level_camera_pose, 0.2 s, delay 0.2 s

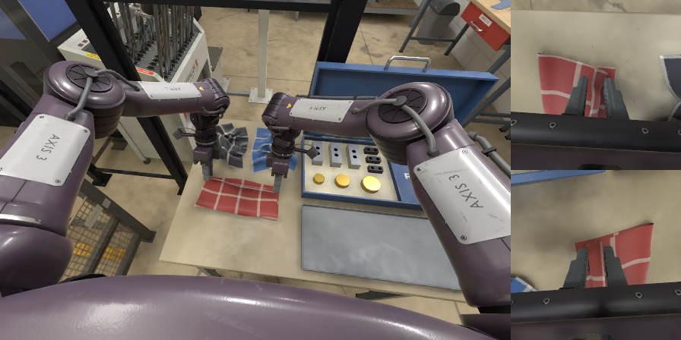R 72 613 353, -8 92 -38, -16 -39 -91, 20. L -162 612 395, -8 92 -38, 16 38 91, 20. Base. Head 7 56. Camera 646, 0 83 56, 100 0 0
R518653338492592462484461409020 L459653349492592462516538591020 B500500500 E500500

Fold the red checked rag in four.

R520647341495596471484471406020 L458646352494596471516529594020
